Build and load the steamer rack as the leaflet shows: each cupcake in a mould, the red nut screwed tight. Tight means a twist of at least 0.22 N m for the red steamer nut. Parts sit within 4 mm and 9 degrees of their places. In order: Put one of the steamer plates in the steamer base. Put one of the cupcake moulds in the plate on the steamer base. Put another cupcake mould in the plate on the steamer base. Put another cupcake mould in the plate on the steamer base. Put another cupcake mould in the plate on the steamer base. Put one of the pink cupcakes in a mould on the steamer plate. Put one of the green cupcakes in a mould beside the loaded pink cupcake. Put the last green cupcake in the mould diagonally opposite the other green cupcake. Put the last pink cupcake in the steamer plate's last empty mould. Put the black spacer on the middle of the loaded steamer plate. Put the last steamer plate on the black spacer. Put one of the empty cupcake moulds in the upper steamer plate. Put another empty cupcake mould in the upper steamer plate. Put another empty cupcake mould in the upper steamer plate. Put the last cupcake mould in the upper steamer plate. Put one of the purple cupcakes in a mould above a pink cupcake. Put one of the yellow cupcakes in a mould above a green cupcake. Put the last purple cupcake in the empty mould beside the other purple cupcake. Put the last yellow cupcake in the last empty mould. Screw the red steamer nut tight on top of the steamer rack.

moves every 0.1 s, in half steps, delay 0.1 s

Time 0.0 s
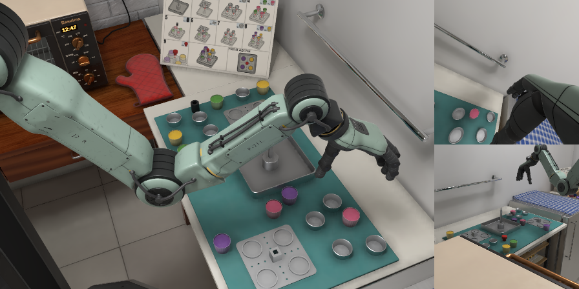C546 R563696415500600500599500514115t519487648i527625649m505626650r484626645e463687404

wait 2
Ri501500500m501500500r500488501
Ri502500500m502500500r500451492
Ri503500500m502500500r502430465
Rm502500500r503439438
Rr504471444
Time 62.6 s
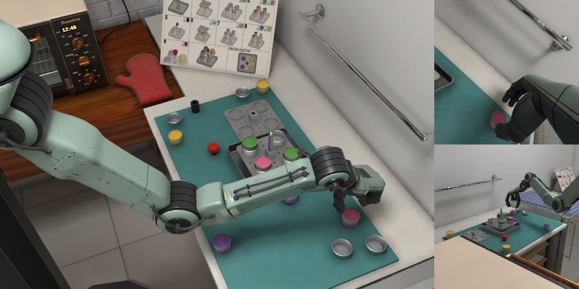C546 R574748429499600500587501549051t519521648i531591650m508591650r487548580e469715406

hold
hold
hold
R500514500
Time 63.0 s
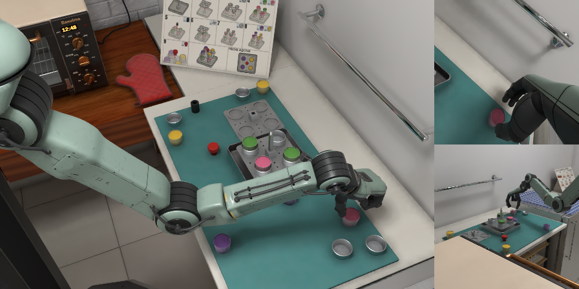C546 R575749428500600500587500549051t519521648i531591650m508591650r487548580e469715405

R500528500
R497534500500502500500
R498534501
R500526500
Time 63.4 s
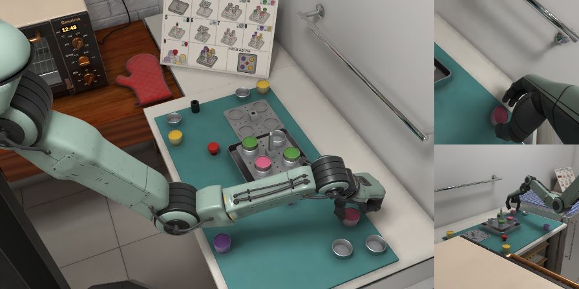C546 R575755428499600500588501548051t519521648i531591650m508591650r487548580e467716405

R500516500
hold
hold
Rt500501500i500498500m500499500
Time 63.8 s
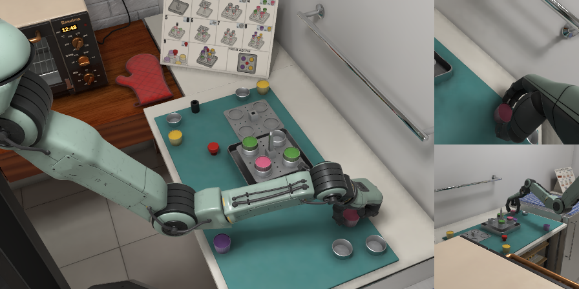C546 R575758428500600500588500548051t519521648i531591650m508591650r487548580e466717405

Rt500505500i500495500m500495500
Rt500508500i500491500m500492500
Rt500511500i500490500m500489500
Rt500510500i500489500m500489500
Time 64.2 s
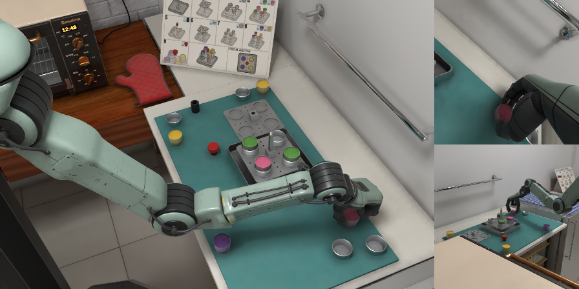C546 R575758428500600500588500548043t519525648i531586650m508587650r487548580e466717405

Rt500499500i500499500m500499500
Rt501503499i499498499m500500499r500500499
Rt501508498i499498498m500499498r500500496
Rt501509498i499497499
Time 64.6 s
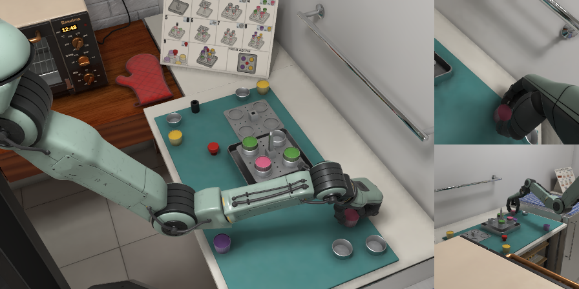C546 R575758428500600500588500548037t519526649i531582650m508582650r487548580e466717405

R500488500t501509498i500495499m500496499r500500496
R499476506t501508499r500500497
R492466526i499494499r500500497
R486462551i499495499r500500497
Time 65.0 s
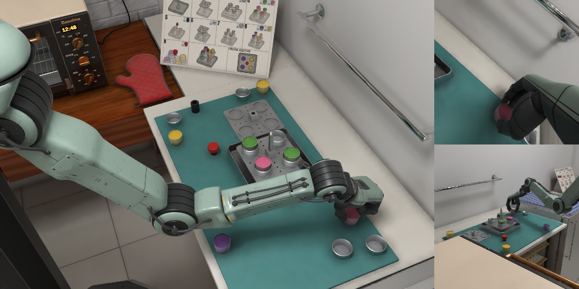C546 R574755430500600500588500548033t520529648i531581650m508581649r487548574e467717406

R479462574r500501497
R473466592t500508498i500495499m500496499r500501497
R472470600
R472470600r500501497
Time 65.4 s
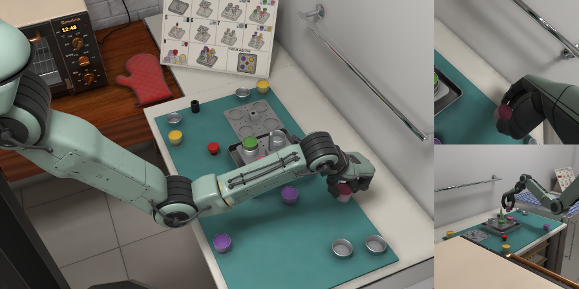C546 R570748444500600500588500548032t520530648i531580650m508581649r487549571e465717412

R470472599
R469472600
R464470597i499495499r500502499
R454470591
